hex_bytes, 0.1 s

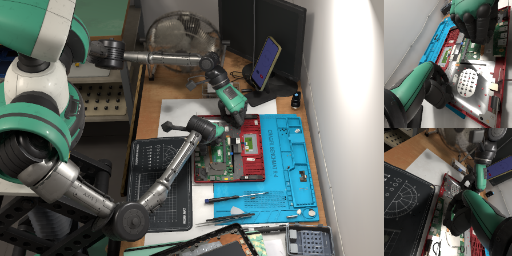R -28 1217 1206, 0 100 1, 21 -1 98, 0, tips 18 39 104, 20 52 105, 6 43 73, -10 40 64, -21 39 58. L 57 1239 1340, 1 100 0, -69 1 73, 2, tips 17 -35 106, 18 -59 108, 6 -44 74, -10 -40 66, -22 -39 60. Base. Camera 1246, -4 68 73, 100 6 0

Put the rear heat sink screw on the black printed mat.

800800816800800800FDC800800800800800800800800800800800800800800800800800800800800800F7E800800800800800800800800800800800800800800800800800800
